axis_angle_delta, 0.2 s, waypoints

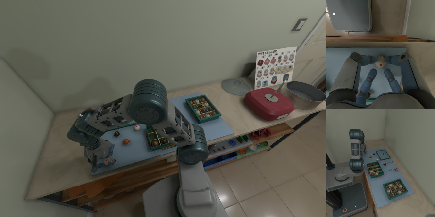R 349 342 56, 0 0 -100, 70 72 0, 36, tips 0 -27 157, 27 0 157, 0 27 157, -27 0 157. Base. Camera 17 140 705, 66 -20 -73, -29 -96 0

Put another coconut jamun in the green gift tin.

position: 0.1 0.0 -1.1; rotation: 0.90 -0.38 0.21 0.1; gripper: 3.6; thumb: 0.0 0.0 0.0; index: 0.0 0.0 0.0; middle: 0.0 0.0 0.0; ring: 0.0 0.0 0.0
base: 0.0 0.0 0.0
